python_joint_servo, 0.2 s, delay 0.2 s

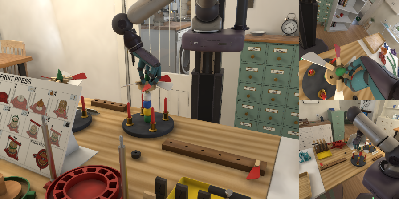R joints -5 63 -52 88 -117 -87 9, 474 -161 211, 6 -13 -99, -25 96 -14, 10, tips 15 32 124, 24 55 126, 6 59 124, -10 43 56, -22 42 51. Torso joints 840. Base. Camera 1442 182 537, -88 -31 -36, -32 95 -3
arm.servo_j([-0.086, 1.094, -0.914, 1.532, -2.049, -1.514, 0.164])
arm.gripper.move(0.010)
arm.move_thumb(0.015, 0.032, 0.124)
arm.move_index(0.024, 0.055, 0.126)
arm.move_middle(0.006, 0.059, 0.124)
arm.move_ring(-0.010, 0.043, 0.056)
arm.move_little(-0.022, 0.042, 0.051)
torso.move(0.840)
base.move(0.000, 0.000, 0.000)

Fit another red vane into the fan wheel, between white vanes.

arm.servo_j([-0.086, 1.094, -0.914, 1.533, -2.049, -1.512, 0.162])
arm.gripper.move(0.013)
arm.move_thumb(0.015, 0.031, 0.124)
arm.move_index(0.024, 0.057, 0.125)
arm.move_middle(0.006, 0.060, 0.124)
arm.move_ring(-0.011, 0.042, 0.056)
